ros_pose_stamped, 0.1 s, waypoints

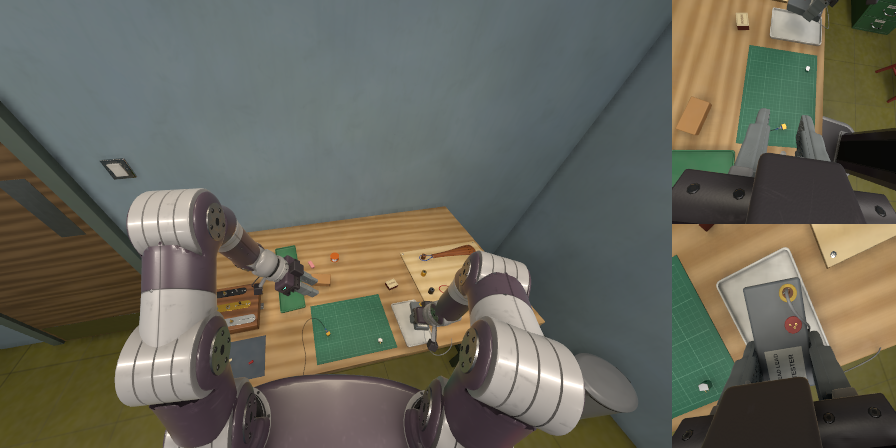R 383 -303 84, 31 -1 -95, -4 -100 0, 49. L 386 78 293, 7 -65 -76, -99 -14 3, 30. Base. Camera 25 1 904, 72 1 -69, 2 -100 0
right_pose: {position: {x: 0.3830, y: -0.3025, z: 0.0842}, orientation: {x: 0.988, y: -0.019, z: 0.156, w: 0.002}}
right_gripper: {position: 0.0490}
left_pose: {position: {x: 0.3862, y: 0.0784, z: 0.2928}, orientation: {x: 0.711, y: -0.610, z: 0.253, w: 0.241}}
left_gripper: {position: 0.0302}
base: {forward: 0.0000, left: 0.0000, turn_left: 0.000}

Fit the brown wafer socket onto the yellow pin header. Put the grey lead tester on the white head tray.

right_pose: {position: {x: 0.3868, y: -0.2925, z: 0.0722}, orientation: {x: 0.987, y: -0.019, z: 0.158, w: 0.002}}
right_gripper: {position: 0.0392}
left_pose: {position: {x: 0.3854, y: 0.0788, z: 0.2927}, orientation: {x: 0.710, y: -0.608, z: 0.259, w: 0.244}}
base: {forward: 0.0006, left: -0.0002, turn_left: 0.001}
